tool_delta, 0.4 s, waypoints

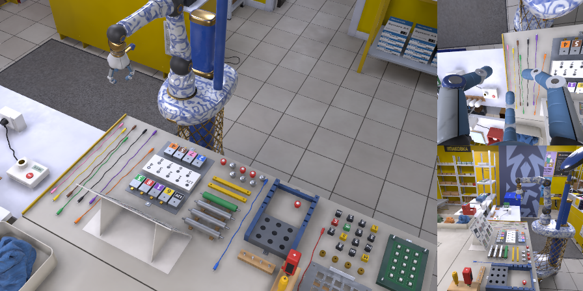R -387 1148 1493, -11 97 21, 44 23 -87, 55, tips 0 -43 147, 28 16 147, -28 16 147. Base. Camera 2382, 3 72 69, 100 -4 0

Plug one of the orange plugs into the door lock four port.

R500533543510508525469t500520500i489493500m511493500 B500500500
